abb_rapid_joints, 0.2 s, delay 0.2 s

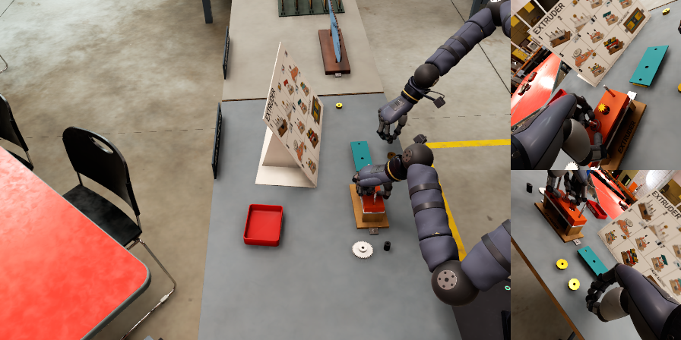R joints 68 76 -98 122 52 -34 27, 434 -260 890, 0 0 -100, 83 56 0, 7, tips 16 34 124, 24 56 125, 6 56 126, -10 42 57, -22 41 52. L joints 42 25 -63 116 20 -87 54, 473 23 911, 0 0 -100, -96 27 0, 16, tips 17 -25 106, 17 -68 107, 6 -44 74, -10 -40 66, -21 -40 60. Torso joints 742. Base. Camera 488 973 1923, 23 -68 -70, -96 -25 -7
T_ROB_R: MoveAbsJ [68.3,76.2,-97.9,122.3,51.9,-34.2,27.4], vmax, fine, tool0;
T_ROB_R: g_MoveTo 7.0;
T_ROB_R: Set_thumb [15.7,34.1,124.4];
T_ROB_R: Set_index [24.1,55.9,125.3];
T_ROB_R: Set_middle [6.5,56.5,125.9];
T_ROB_R: Set_ring [-10.4,42.1,56.6];
T_ROB_R: Set_little [-21.6,41.0,51.6];
T_ROB_L: MoveAbsJ [42.0,25.1,-63.4,116.2,20.3,-87.4,54.4], vmax, fine, tool0;
T_ROB_L: g_MoveTo 16.0;
T_ROB_L: Set_thumb [17.0,-25.0,106.1];
T_ROB_L: Set_index [17.1,-68.3,107.2];
T_ROB_L: Set_middle [6.4,-43.6,73.9];
T_ROB_L: Set_ring [-10.2,-40.1,66.1];
T_ROB_L: Set_little [-21.2,-39.6,59.6];
Set_torso [741.8];
Set_base [0.0,0.0,0.0];

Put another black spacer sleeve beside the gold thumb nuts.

T_ROB_R: MoveAbsJ [64.5,74.6,-98.5,119.5,47.2,-31.0,29.7], vmax, fine, tool0;
T_ROB_R: g_MoveTo 0.0;
T_ROB_R: Set_thumb [16.2,43.0,121.8];
T_ROB_R: Set_index [23.1,52.2,124.0];
T_ROB_R: Set_middle [5.6,51.5,123.8];
T_ROB_R: Set_ring [-10.6,42.3,56.2];
T_ROB_R: Set_little [-20.7,40.2,52.4];
T_ROB_L: MoveAbsJ [42.0,25.1,-63.4,116.1,20.3,-87.2,54.4], vmax, fine, tool0;
T_ROB_L: g_MoveTo 16.4;
T_ROB_L: Set_thumb [17.6,-24.9,106.0];
T_ROB_L: Set_index [17.0,-68.4,107.4];
T_ROB_L: Set_middle [6.5,-43.9,73.4];
T_ROB_L: Set_ring [-10.3,-40.0,65.5];
T_ROB_L: Set_little [-21.7,-39.6,58.9];
Set_base [-0.1,0.0,0.0];
